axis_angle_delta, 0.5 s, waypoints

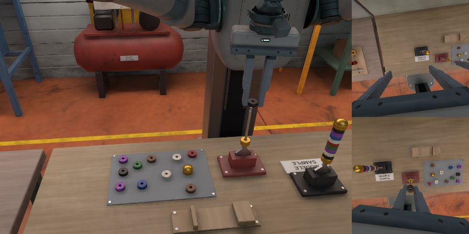R 490 -165 974, 0 0 -100, -25 -97 0, 24. L 533 112 1103, 0 0 -100, 0 -100 0, 128. Camera 1049 -417 1333, -81 10 -57, 13 99 0

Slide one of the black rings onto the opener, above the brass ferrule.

right position: 0.0 -0.1 -4.2; gripper: 2.0
left position: 0.0 0.0 0.0
